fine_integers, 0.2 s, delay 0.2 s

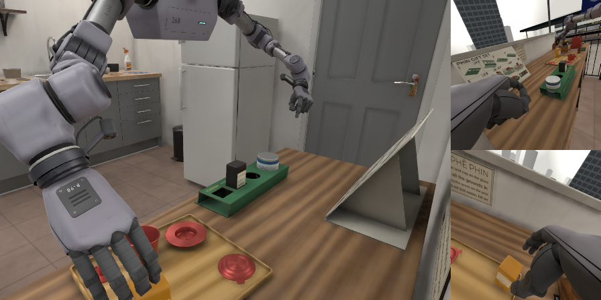R 564 -595 161, 3 24 -97, 99 -13 0, 64, tips 15 7 124, 24 86 125, 5 87 126, -14 87 122, -36 87 110. L 330 331 167, -13 -43 -89, -80 57 -16, 0, tips 33 -78 95, 26 -111 121, 5 -40 64, -11 -38 59, -27 -36 55. Base. Camera 852 -766 435, -58 74 -34, 78 63 3
56424,-59462,16050,-22250,-19602,-2753,6426,1524,729,12443,2409,8637,12545,500,8674,12553,-1434,8676,12175,-3634,8653,10982,32985,33111,16695,12278,-24989,4839,0,3258,-7792,9462,2650,-11058,12127,500,-4013,6378,-1126,-3784,5854,-2680,-3598,5467,0,0,0

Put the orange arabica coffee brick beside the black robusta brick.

56824,-58230,12380,-23818,-17987,-2941,6443,1539,755,12442,2448,8594,12544,500,8692,12555,-1474,8711,12174,-3652,8938,10861,32992,33109,16700,12278,-24989,4840,0,3255,-7805,9482,2640,-11056,12129,500,-3952,6380,-1111,-3788,5845,-2666,-3662,5482,4,-19,-2
